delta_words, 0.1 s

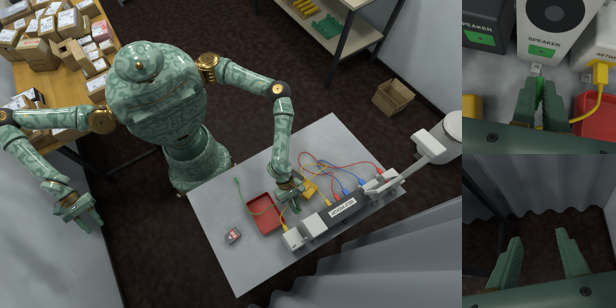R -622 926 170, 43 67 -61, -82 0 -58, 40. L 152 1051 245, 33 73 -60, -88 1 -47, 10. Base. Camera 1104, -10 90 43, 99 11 0

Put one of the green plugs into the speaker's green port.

R right 0 L right 2 down 1 near 2 tipaway 0 close 5
